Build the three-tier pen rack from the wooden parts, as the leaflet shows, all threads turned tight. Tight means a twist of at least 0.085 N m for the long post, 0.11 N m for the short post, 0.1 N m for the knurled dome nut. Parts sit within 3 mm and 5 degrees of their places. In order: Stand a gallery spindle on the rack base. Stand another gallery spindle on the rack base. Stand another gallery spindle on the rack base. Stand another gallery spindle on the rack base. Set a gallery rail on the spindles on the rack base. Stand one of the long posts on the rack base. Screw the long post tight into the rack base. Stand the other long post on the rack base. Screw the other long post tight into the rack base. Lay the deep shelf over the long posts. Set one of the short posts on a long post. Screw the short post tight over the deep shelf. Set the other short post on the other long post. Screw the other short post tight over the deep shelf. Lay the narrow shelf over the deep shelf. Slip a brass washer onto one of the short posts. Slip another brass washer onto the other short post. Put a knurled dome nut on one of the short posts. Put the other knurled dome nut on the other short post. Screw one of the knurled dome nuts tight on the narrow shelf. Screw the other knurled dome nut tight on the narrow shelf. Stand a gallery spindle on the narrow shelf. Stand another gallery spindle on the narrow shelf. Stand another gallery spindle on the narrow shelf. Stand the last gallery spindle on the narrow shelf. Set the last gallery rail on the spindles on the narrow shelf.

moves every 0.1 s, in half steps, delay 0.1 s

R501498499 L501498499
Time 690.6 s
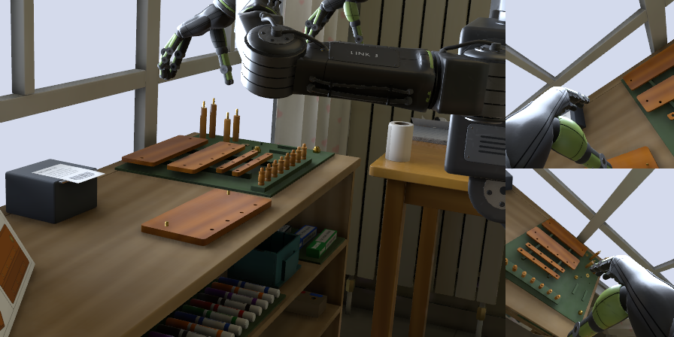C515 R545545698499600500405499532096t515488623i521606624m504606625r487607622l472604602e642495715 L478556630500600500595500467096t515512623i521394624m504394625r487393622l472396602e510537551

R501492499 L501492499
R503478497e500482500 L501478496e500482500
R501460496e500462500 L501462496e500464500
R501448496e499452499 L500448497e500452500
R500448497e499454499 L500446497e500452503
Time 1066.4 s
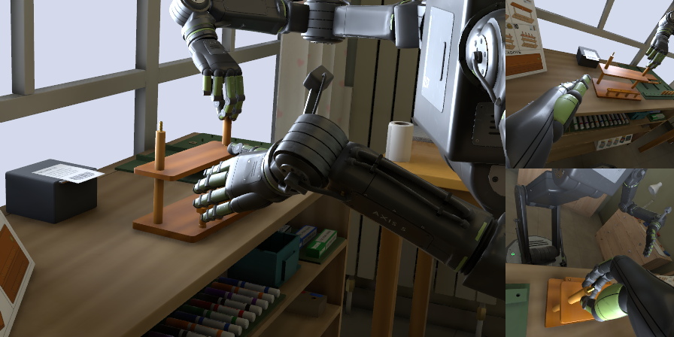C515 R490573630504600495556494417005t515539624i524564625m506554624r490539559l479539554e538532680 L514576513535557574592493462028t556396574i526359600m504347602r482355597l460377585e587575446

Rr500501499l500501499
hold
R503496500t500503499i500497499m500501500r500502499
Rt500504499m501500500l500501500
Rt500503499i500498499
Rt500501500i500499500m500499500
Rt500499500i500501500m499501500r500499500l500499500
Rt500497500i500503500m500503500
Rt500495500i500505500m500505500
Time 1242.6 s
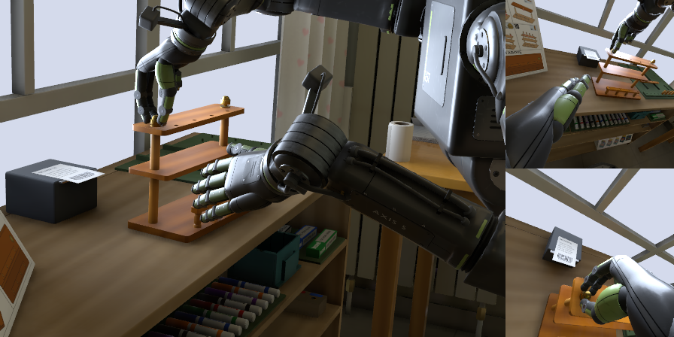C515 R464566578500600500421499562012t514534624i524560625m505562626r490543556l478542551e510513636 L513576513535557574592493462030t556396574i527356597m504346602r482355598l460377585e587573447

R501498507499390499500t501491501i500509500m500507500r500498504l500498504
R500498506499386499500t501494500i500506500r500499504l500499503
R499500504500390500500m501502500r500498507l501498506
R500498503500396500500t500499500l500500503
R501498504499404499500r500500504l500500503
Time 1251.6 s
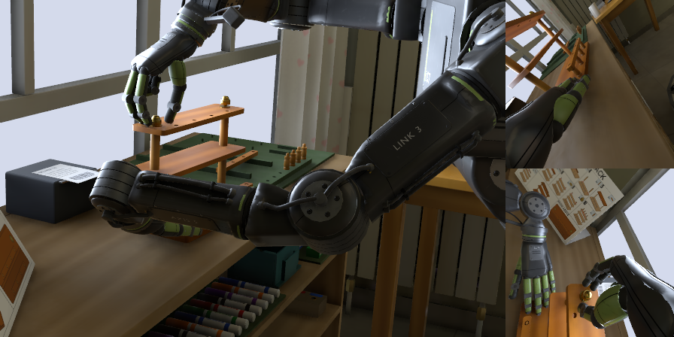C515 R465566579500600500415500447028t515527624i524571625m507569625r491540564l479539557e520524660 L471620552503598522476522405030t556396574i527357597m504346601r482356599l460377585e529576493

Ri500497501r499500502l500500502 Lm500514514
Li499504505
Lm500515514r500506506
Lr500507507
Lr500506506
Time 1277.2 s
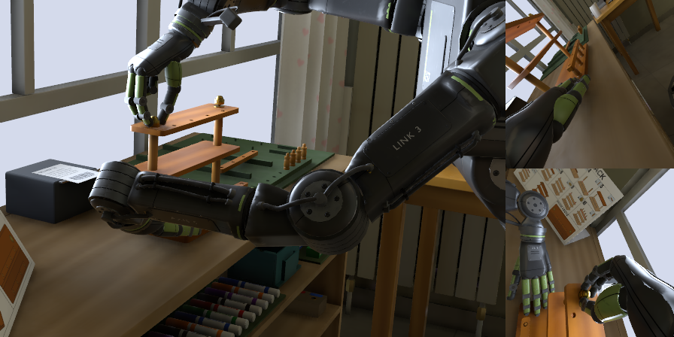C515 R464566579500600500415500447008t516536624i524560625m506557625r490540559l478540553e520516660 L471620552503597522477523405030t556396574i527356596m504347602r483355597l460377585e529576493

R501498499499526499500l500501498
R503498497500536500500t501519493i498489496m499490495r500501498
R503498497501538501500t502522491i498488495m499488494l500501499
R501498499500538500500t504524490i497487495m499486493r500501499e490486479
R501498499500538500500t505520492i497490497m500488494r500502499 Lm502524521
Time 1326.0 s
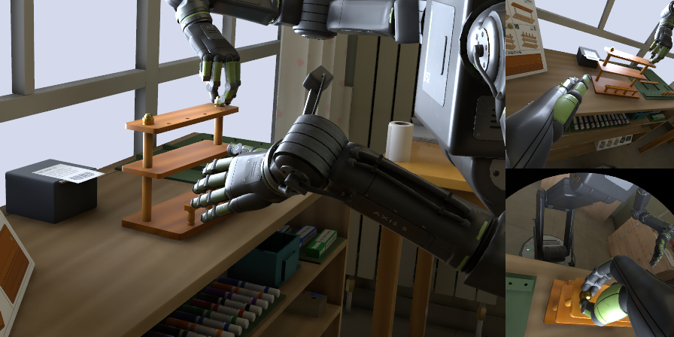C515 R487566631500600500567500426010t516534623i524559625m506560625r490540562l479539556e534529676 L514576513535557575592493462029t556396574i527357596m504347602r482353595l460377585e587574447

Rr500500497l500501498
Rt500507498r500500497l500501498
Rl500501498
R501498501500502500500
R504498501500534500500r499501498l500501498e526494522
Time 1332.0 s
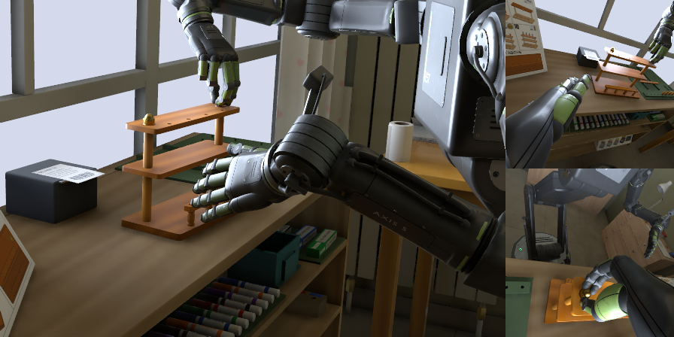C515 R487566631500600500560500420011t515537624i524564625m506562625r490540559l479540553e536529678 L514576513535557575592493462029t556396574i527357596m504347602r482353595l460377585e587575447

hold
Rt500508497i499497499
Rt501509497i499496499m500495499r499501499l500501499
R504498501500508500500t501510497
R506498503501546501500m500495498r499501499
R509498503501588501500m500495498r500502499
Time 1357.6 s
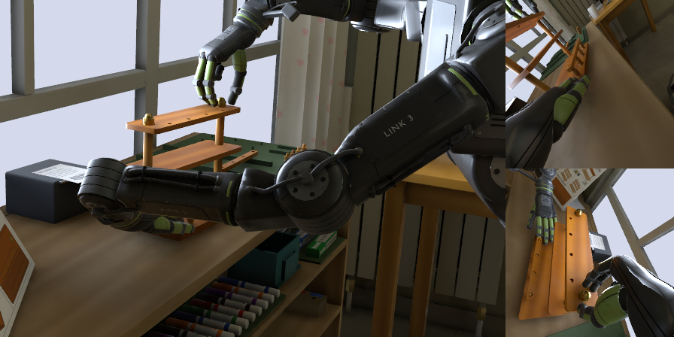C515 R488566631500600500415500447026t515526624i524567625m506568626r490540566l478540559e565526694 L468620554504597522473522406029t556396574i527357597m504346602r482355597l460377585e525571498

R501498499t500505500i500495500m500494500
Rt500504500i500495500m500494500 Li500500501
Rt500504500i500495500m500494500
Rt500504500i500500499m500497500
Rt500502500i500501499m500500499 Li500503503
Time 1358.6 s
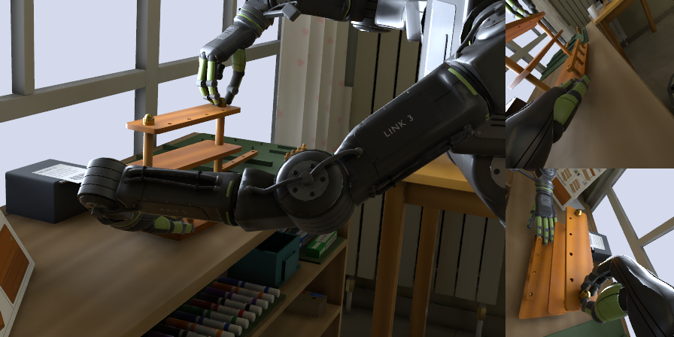C515 R488566631499600500415500447009t515535624i525560625m507559625r490540563l479540557e565526694 L467620554504597522473522406030t556396574i527357597m504347602r482355597l460377585e525571498

R503498497l500500498
Rr500500497l500500498
Rt504521492r500500497l500501498
R501498499501504499500t504525489i496486495m499487493l500501498
R501498499500516500500t505527488i496485495m499485493r500501498l500501498
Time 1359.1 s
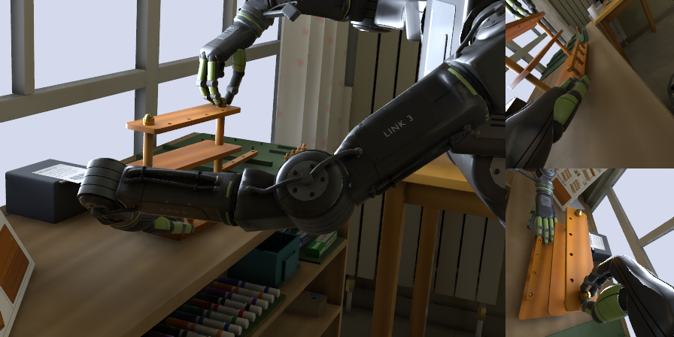C515 R488566631500600500415500448008t514535624i525559625m506559625r491540559l479540553e565526694 L467620554504597522473522406030t556396574i527357596m504347602r482355597l460377585e525571498

R501498499500530500500i496485494r499501498l500501498
R500498497500536500500i497484493
R500498494500538500500i497482492m501491495r499501499
R501498496500538500500t507523490i497484494m501492496l500501499
R501498496500538500500t508526488i497484494m501490495r500502499e482492496
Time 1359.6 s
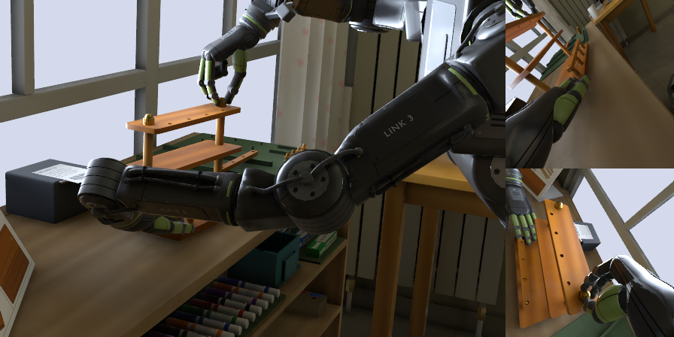C515 R489566631500600500403500477006t512537623i525559625m505556625r490541557l478542551e563526693 L468620554504597522473522406030t556396574i527357596m504347602r482355597l460377585e525571498

R500498494500538500500t509526488
R500498494501536499500i496483493
R500498494501522499500
Rt510525489m499487493
hold
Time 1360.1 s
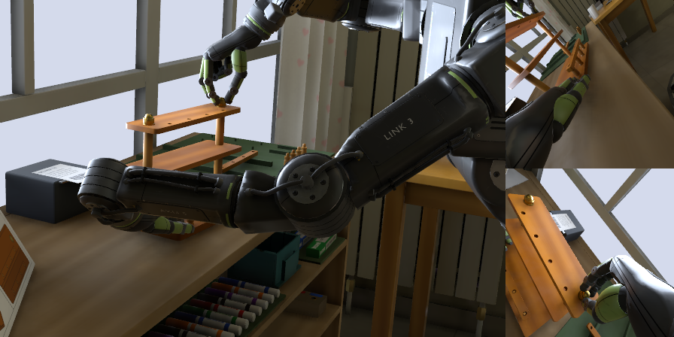C515 R489566631500600500400500500006t512537623i525558625m506558625r490543556l478542551e559525692 L468620554504597522473522406030t556396574i527357596m504347602r482355597l460377585e525572497

hold
R499500496500516500500
R499500496500530500500
R499500496500536500500
R499500496501536501500t510525488m500486492 Lm500525520
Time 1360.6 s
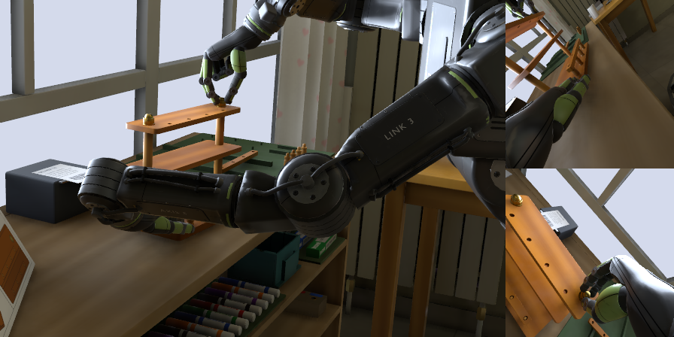C515 R489566630500600500402500518005t513537623i525557625m505558626r490543556l478542551e555525690 L468620554504598522473522406030t556396574i527357596m504347602r482355597l460377585e525572497

R499500496501524501500
hold
Rt511521492i497488495m501487494
Rt511515494i497491496m501490495l501499501
R500504497500502500500t510511496i498493497m501492496r500500501 Lm500524520
R499504496500514500500
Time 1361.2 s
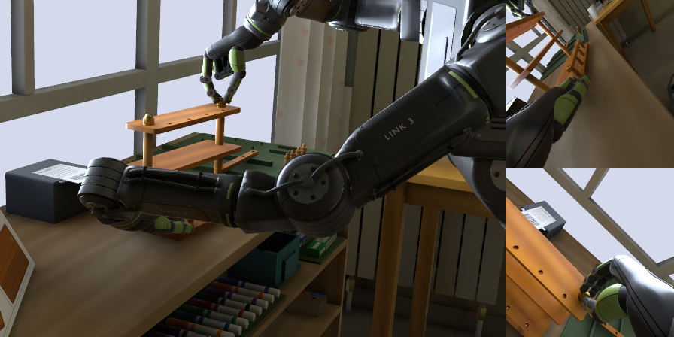C515 R489565630499600500404499528004t514537623i524555624m506558625r490543556l478542551e552526689 L468620554504597522473522406029t556396574i527357596m504347602r482355597l460377585e525572497

R499504496500530497500i498495498r500499502l500499502
R499504496500536497500t506510497i498496499m500493497r500499502
R499504496501536499500
R500504497501522499500t500506499i499498500r500500501l501500501
R501506499501508499500t494500500i501501500m500497498r500500502l501500501 Li500501501
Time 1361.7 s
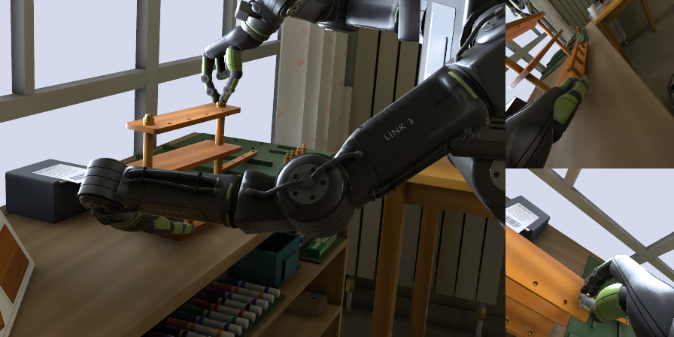C515 R488565630499600500414499552000t522540622i522553624m506558625r490541559l478541553e544526685 L468620554504597522473522406030t556396574i527357596m504346602r482355597l460377585e525572497

R504506499l501499502 Li500501502m500525520
Rr500500502
Rm500496499
Rt495498501i500502501m500497499r500500502l500500502 Li500500501
R503504500t495495502i500504501m500499500r500499503 Li500499500
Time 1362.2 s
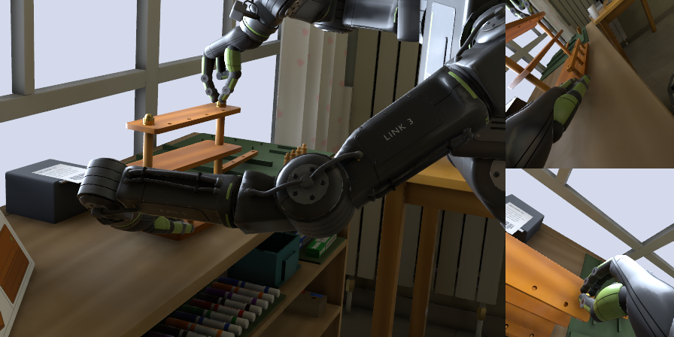C515 R488565630499600500415499553002t520540622i524555624m506559625r490541562l479540556e544526684 L468620554504597522473522406030t556396574i527357597m504347602r482355597l460377585e525572498

R503498500t495493502i500505501m500501500r500498503l500500502 Li500499499
R503490500t494493502i500504501m500502500r500499503l500500502 Li500499498
R503480500t494494502 Li500500499
R501474499t498498500l500500502
R501476499
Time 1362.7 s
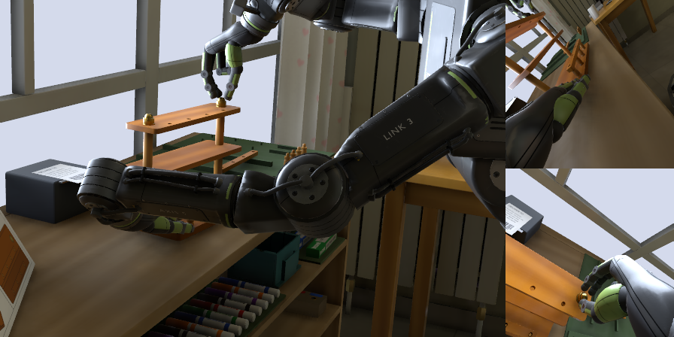C515 R488562630500600500415499553013t514533625i524560626m506561625r490540566l479540559e544525684 L468620554504597522473522406029t556396574i527357598m505347602r482355597l460377585e525572498

R501482499l500499501
Li500499498m499523519
R500496497 Li500499497
Rt501501500
Li500499497
Rt500494500i500507500m500506500 Li500499496
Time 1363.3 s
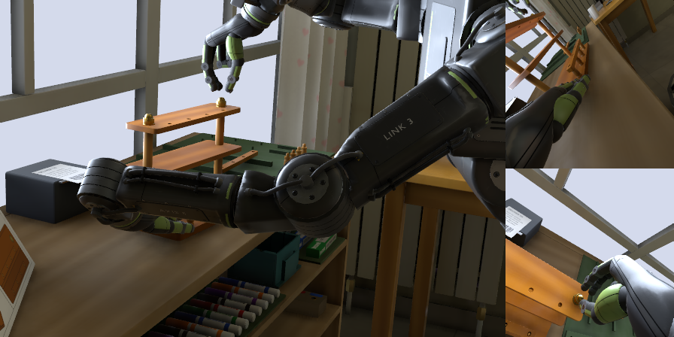C515 R488560630500600501415500553012t515533624i524560626m506561625r490540566l478539560e544524684 L468620554504597522473522406029t556396574i526357598m504347602r482355597l460377585e525572498

Rt500493500m500507500 Li501498496
R500498497500492500500 Li501497494m500523519
R500498500499458499500 Li500499500
R503498503499422499500 Li500502503
R504498504499404499500 Li500503504
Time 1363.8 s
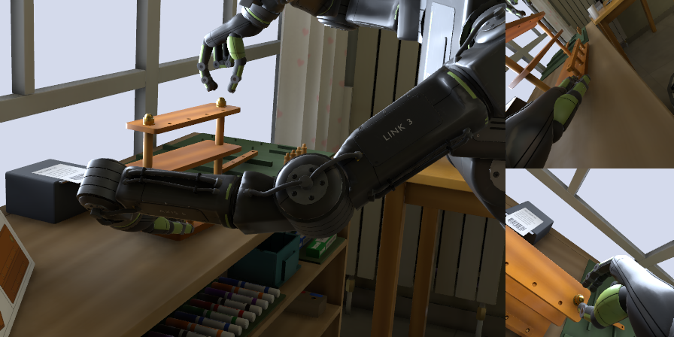C515 R488560630501600500403501526025t515527624i524567626m506568625r490540566l478539560e551525689 L467620554504597522473522406031t556396574i527355595m505347602r482355597l460377585e525572498

R503498503497400500500 Li500502502
R501498501497402500500e560492525
R500498500499408501500
R497496500497438503500
R499498499
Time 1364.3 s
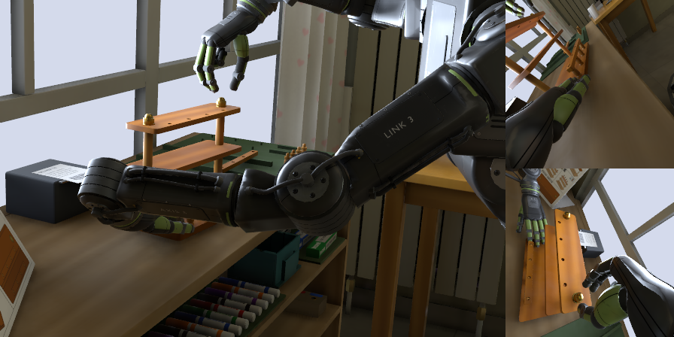C515 R488559631500600500415500447026t515527624i524567626m506568625r490540566l478539560e564524694 L467620554504597522473522406030t556396574i527357596m505347602r482355597l460377585e525572498

hold
R500498497500500500500 Lm499523519
hold
R501500499
R501512499
R501526499
R501532499
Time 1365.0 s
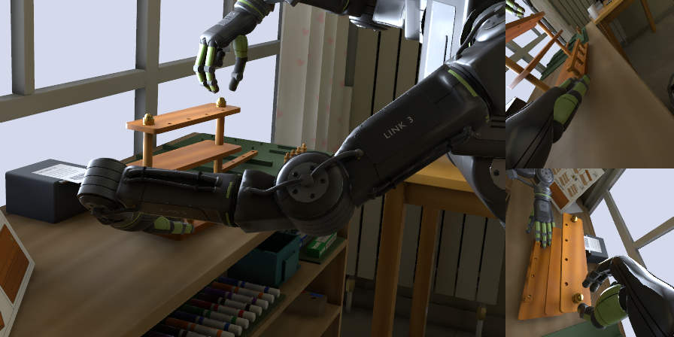C515 R489561631500600500415500447026t515527624i524567626m506568625r490540566l478539560e565525694 L468620554504597522473522406030t556396574i527357596m504347602r482355597l460377585e525572498

R501528499
R500516497
hold
hold
Rt500503500i500496500m500496500
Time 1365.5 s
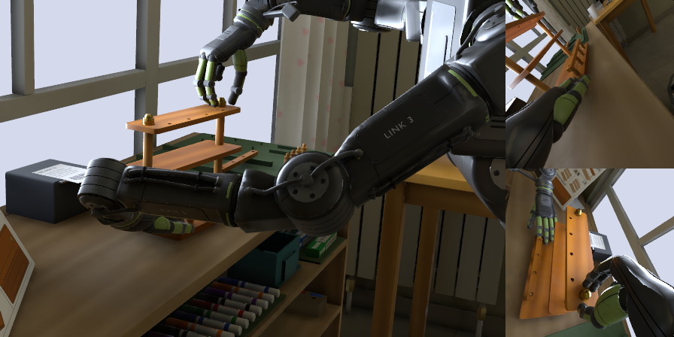C515 R489566631500600500415500447026t515527624i524567626m506568625r490540566l478539560e565526694 L468620554504597522473522406030t556396574i527357596m504347602r482355597l460377585e525572498

Rt500505500i500494500m500495500
Rm500495500
Rt500504500i500494500m500495500
Rt500503501i500499500m500495500
Rt500503500m500495500
R501500499t500504500i500500499m500495500
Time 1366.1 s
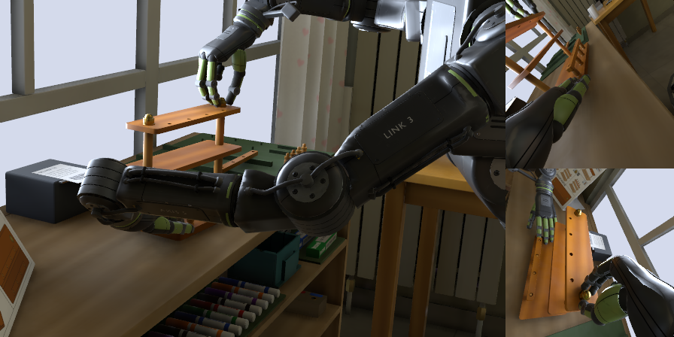C515 R488566631500600500415500447013t515533625i524562626m506560626r490540566l478539560e565525694 L468620554504597522473522406030t556396574i527357596m504347602r482355597l460377585e525572498

Rt500506500m500500499
Rt501508498i499494499m500495498
Rt502518493i498489497m499490495r500501498l501501498
Rt503524489i498485495m499486493r500500497
Rt502519492i498489496m499488494l501501497
Rr500500497
Rr500500497l500500498
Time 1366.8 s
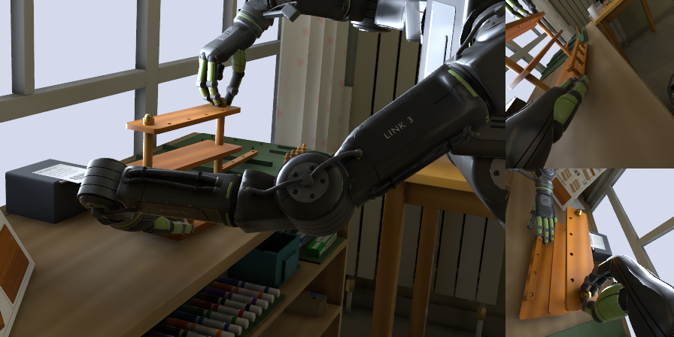C515 R489566631500600500415500447008t515536624i524559625m506559625r490540563l479540557e565526694 L468620554504597522473522406030t556396574i527357596m504347602r482355597l460377585e525572498

Rr500500497l500500498
hold
R501498499500512500500t503519493r500500497l500501498
R501498499500528500500
R500498497501536499500r500501497l500501498
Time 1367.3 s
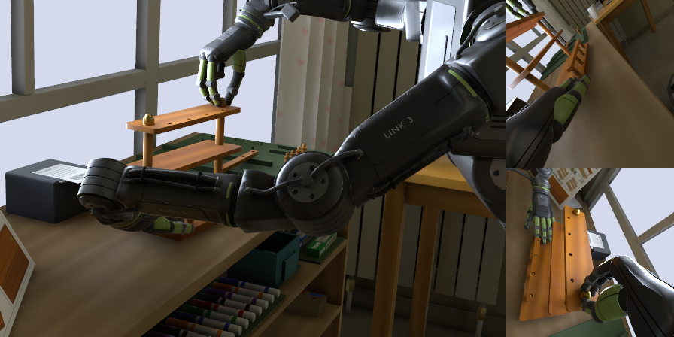C515 R489566631500600499411499455008t514536624i524559625m506559625r490540559l479541554e565526694 L468620554504597522473522406030t556396574i527357596m504347602r482355597l460377585e525572498

R500498497501538499500t505522491i498489496m500487494l500501498 Lm500523520
R501498499500538500500t506525490i498488496m500485493
R501498499501538501500t508527488i498487495m499484492r499501499l500501498
R500498497503538500500 Lm500523520
R500498497501538499500t510527488m498483491r499502499 Lm500523519
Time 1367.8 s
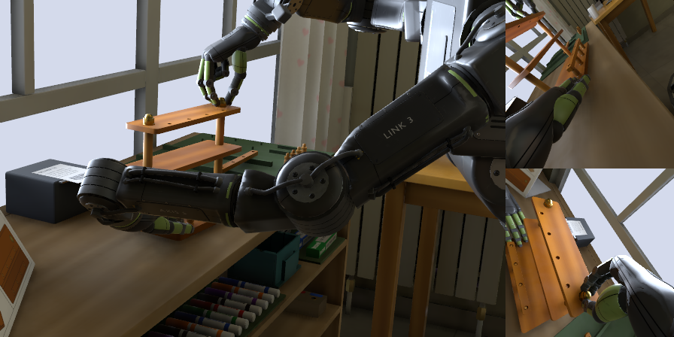C515 R489567631500600500401500489006t511537623i525558625m505557625r490541556l478542551e561526693 L467620554504597522473522406030t556396574i527357596m504346602r482355597l460377585e525572498

R501498496500526500500m500487493 Li500501501m500524520
Rt511526488i496487494 Li500500501m500523519
Lm499523519
hold
Li500500499m499523519
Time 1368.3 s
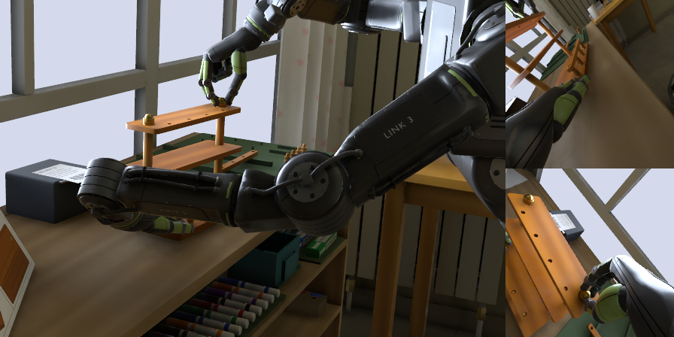C515 R489567631499600500400499500006t511537623i524559625m506557625r490543556l478542551e559526692 L467620554504597522473522406030t556396574i527356597m505347602r482355597l460377585e525572498

R500498494500512500500t512526488i496486494 Li500501500
R500498494500528500500
R500498494499536499500t513527488
R500498494500536497500
R500496494501526499500t516527488e473494490
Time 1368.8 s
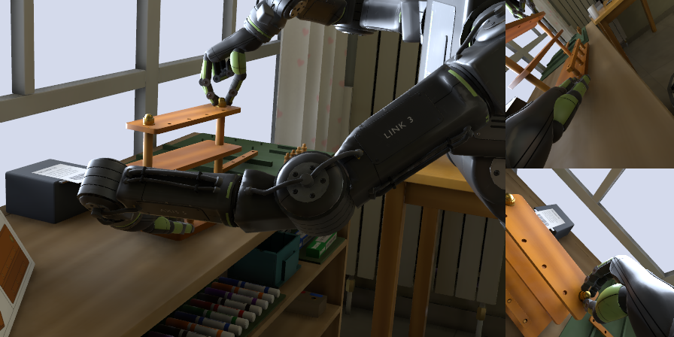C515 R489567631500600500403500523006t509537623i523559625m506557625r490543556l478542551e554527690 L468620554504597522473522406030t556396574i527357597m504347602r482355597l460377585e525572498

Lm500523518e499500501
hold
R499498496t518527487m499486492
hold
Li499501501m499524519
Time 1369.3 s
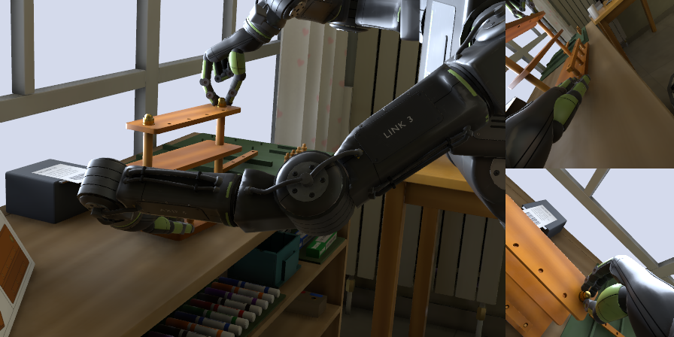C515 R489567630500600500404500527007t510536623i523558625m505557625r490543556l478542551e552526689 L468620554504597522473522406029t556396574i527357597m504347602r482355597l460377585e525572498

R499496496500502500500t519528487m500486493 Lm499523519
R499496496500514500500 Li499501502
R499498496500528500500t509529487i498486495 Li500501502
R497498494500536500500
R499498496500538500500t502527488i498487495m498485492 Li500499500m500524520
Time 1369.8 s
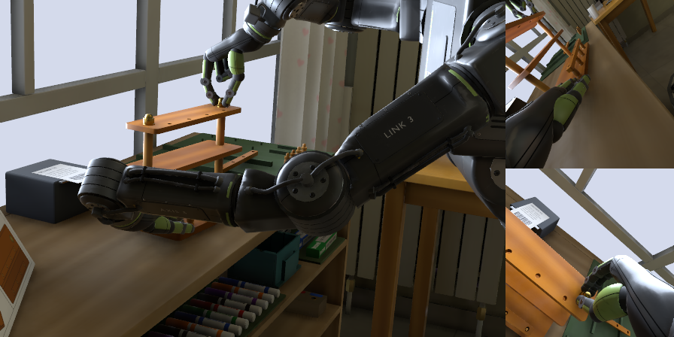C515 R488567630499600500410499543000t528548620i523555624m507551622r490543556l478542551e547526687 L468620554504597522473522406029t556396574i527357597m505347602r482355597l460377585e525572497

R501496496500526500500t491516493i498489496m499492496
Rt491514494m499497500 Lm499524520
Rm500497499 Li500499499
Rt493511495i499487496m500498500
Rt494507497i499489496m500499500r500500501l500499501 Li501500500
Rt494503499i499491497m500501501r500499502 Li500500499
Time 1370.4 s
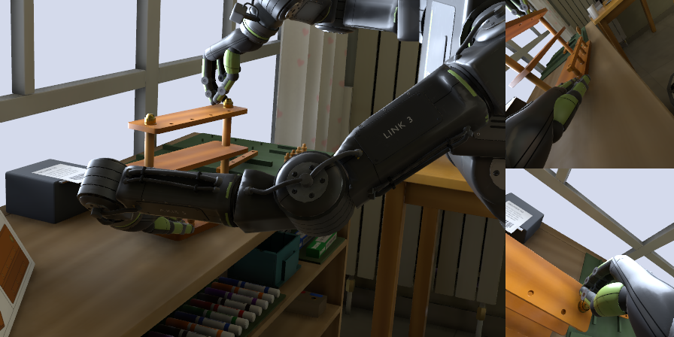C515 R488566630499600500415499553000t524548621i523557625m506547621r490543556l478542551e544526685 L468620554504598522473522406031t556396574i527355596m505346601r482355597l460377585e525572498

Rt492494502i500497499m500507503r500499504l501498504 Lm498524521
Rt491486503i501503500m501512504r500498508l501498507 Li500501500
Rt492486502i501505500m501512503r500499505l501499504 Li500501501
Rt493485503m500508502
Rt493485503i500502500r500500502l500500502 Lm498523520
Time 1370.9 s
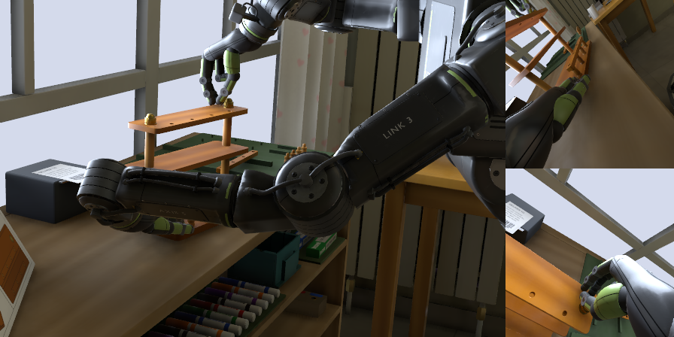C515 R487566630499600500415499553003t520542621i524561625m507560625r490541563l478540557e544526685 L467620554504597522473522406030t556396574i527356596m505346601r482355597l460377585e525572497

R506494500500500497500t492485503m500501500l500500502
R507488499t491484504i500499500
R503478500t493489502r500500502l501500501 Lm497524520
R503474500 Li500501501
R501474499t497496501
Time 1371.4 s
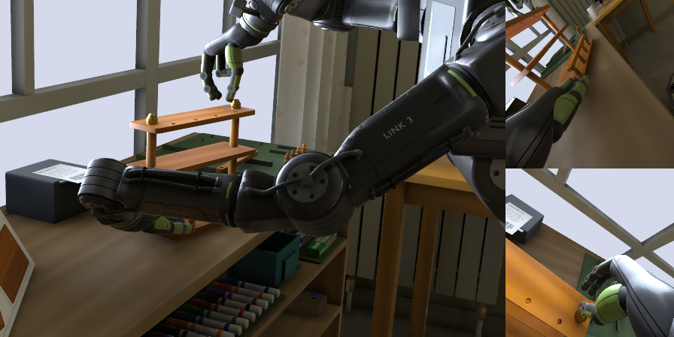C515 R488562630500600500415500553019t511526625i524560625m507561625r490541566l479539559e544525684 L468620554504598522473522406030t556396574i527356596m505346601r482355597l460377585e525572498

R501480499t500501500 Li500501502m497525520
R500488497t503507499 Lm497525520
Rt504507499 Lm497526520
Li500500501
Li500500499
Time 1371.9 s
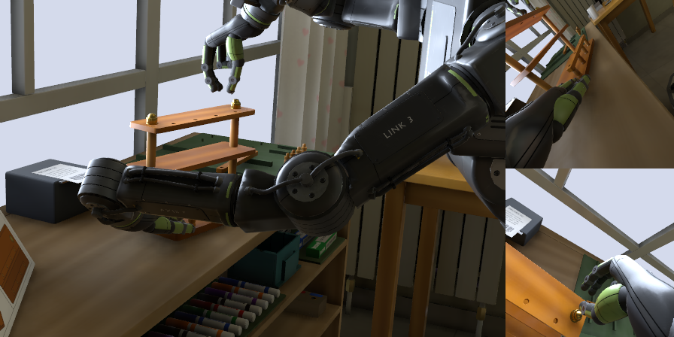C515 R488560630500600500415500553013t514532625i524560625m507561625r490541566l479539559e544524684 L468620554504597522473522406030t556396574i527356597m505347602r482355597l460377585e525572498

Rt501497500i500504500m500504500 Li500501500
Rt500494500i500507500m500507500
R500498497500496500500t500494500 Lm497525520
R500498500500466500500 Lm497526520
R501500501500428500500 Li500499498
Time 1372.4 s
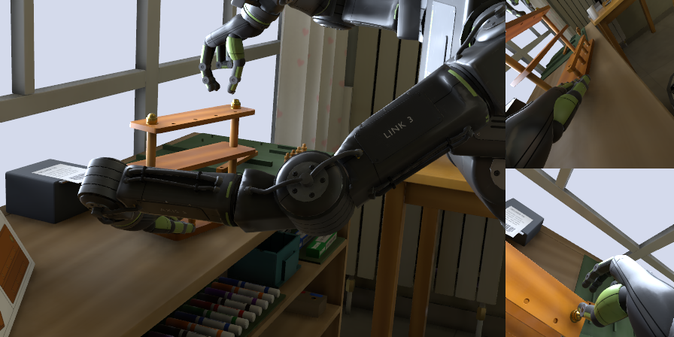C515 R488560630500600500410500544025t515527625i524567625m507567625r490541566l479539559e546524686 L468620554504597522473522407029t556396574i527357598m504347602r482355597l460377585e525572498

R503500503499406499500
R503498503499400499500
R500496500499400501500 Li501499497
R499498499497404503500 Li501499497m498525520
R497498500497432503500 Li501499497
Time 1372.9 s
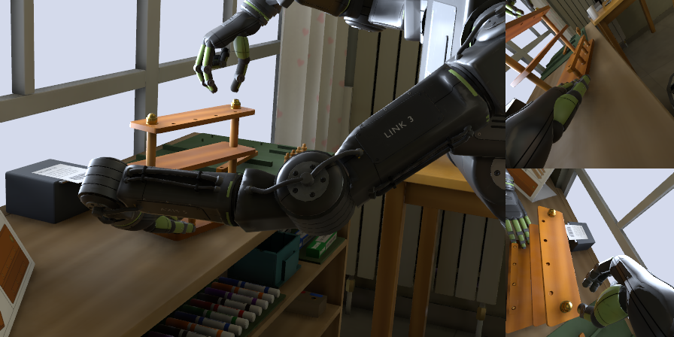C515 R489560631500600501409501459026t515526625i524567625m507568625r490541566l479539559e563525693 L468620554504597522473522406029t556396574i526357598m504347602r482355597l460377585e525572498

R497498500499468501500 Li501498496m498525521
Li501498495m498525521
Li501497494
Li501496493m498525520
R507502496 Li500500501m498524520
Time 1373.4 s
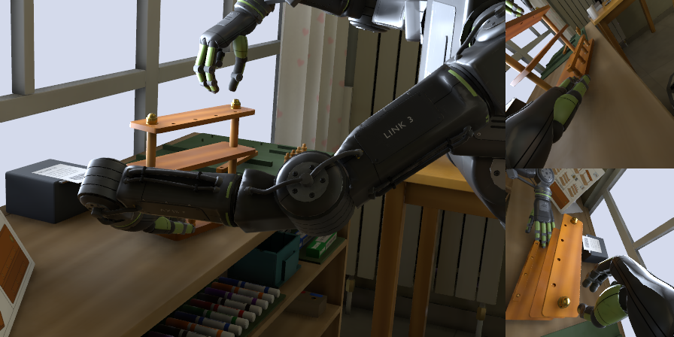C515 R489560631500600500415500447026t515526625i524567625m507568625r490541566l479539559e564525694 L468620554504598522473522406032t556396574i528353591m504346602r482355597l460377585e525572498

R520506491 Li499501503
R528514488 Li499503505m497525520
R532520487 Li499502503
R525522488499500499500
R513522493 Li500501501
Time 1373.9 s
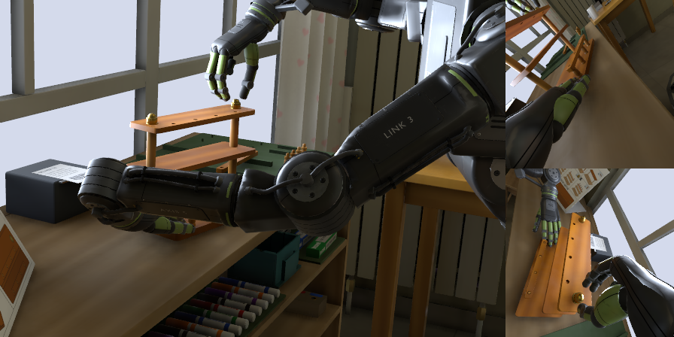C515 R495564629500600500415500447026t515526625i524567625m507568625r490541566l479539559e569525695 L468620554504598522473522406030t556396574i527356596m504346602r482355597l460377585e525572498

R503516497
R499506499 Lm498525520
hold
Rt500503500i500499500m500499500
Rt500507500i500495500m500495500
hold
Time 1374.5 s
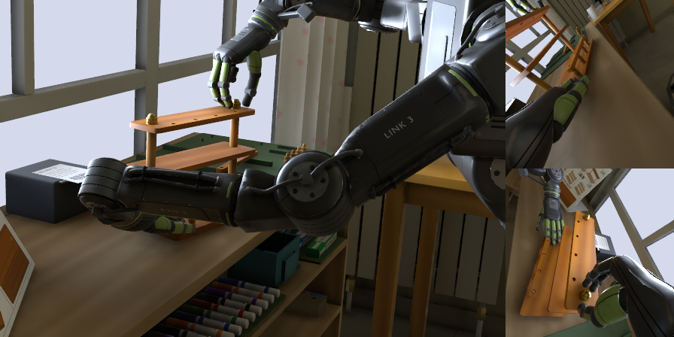C515 R495566629500600499415500447022t515529625i524566625m507566625r490541566l479539559e569526695 L468620554504597522473522406030t556396574i527356597m504347602r482355597l460377585e525572498

Rt500506500i500495500m500495500
Rt500505500i500495500m500495500
Rt500505500i500495500m500495500
Rt500500499i500495500m499500500
Rt501508498i499497499m499497499
Rt502519493i498492497m499492496r500500497l500500498
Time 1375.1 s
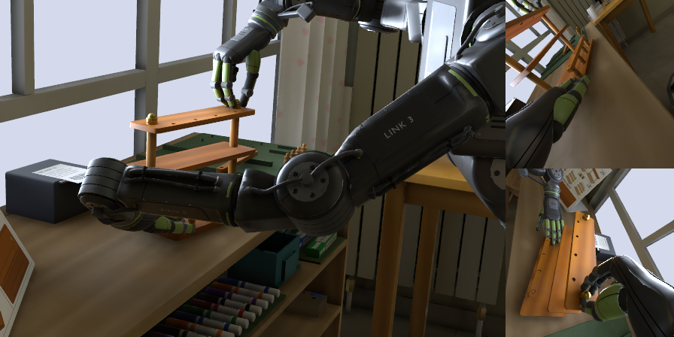C515 R495566629500600500415500447011t515534625i524559626m506561625r490541566l479539559e569526695 L468620554504597522473522406030t556396574i527356597m504347602r482355597l460377585e525572498

Rt503528489i497489495m500487494
Rt502522491i498490496m500490495r500500497l501500497
Rt502521492m500491496r500500497
Rt501522492i498489496m499490496l501501498
Rt502524490i498488495m499489495r500500497l500500498
Rr500500497l500500498
Rt502525490l500500498
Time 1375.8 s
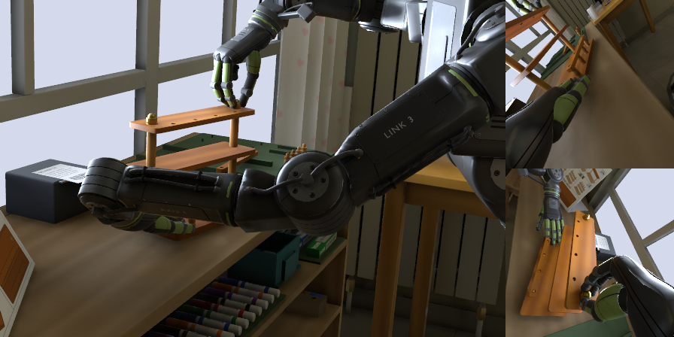C515 R496566629500600500415500447008t515536624i524559625m505559625r490540561l479540555e569526695 L468620554504597522473522406030t556396574i527356597m504347602r482355597l460377585e525572498

Rr500501497l500501498
Rl500501498
R497498497
hold
Rt501524490r500501499l500501499
Rt501527488i497487495m501488494
Rt502529487i497486495m500487494r500501499
R497498497500504500500m500487494r500501499
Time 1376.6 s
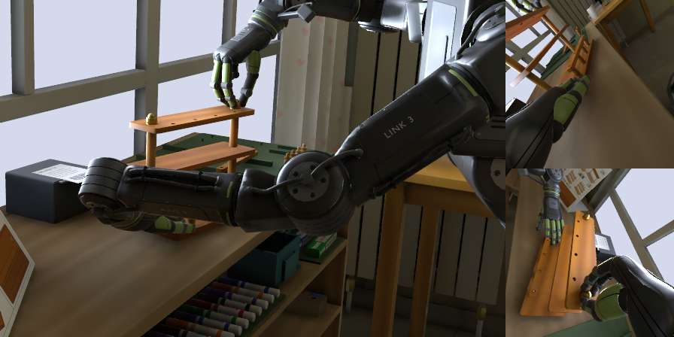C515 R495566629500600500415500447008t515536624i524559625m506559625r490542557l478542551e569526695 L468620554504597522473522406030t556396574i527356597m504347602r482355597l460377585e525572498

R499498496500516500500
R499498496500530500500 Lm498524519
R499498496501536499500
R497498497503538500500
R497498497501538501500
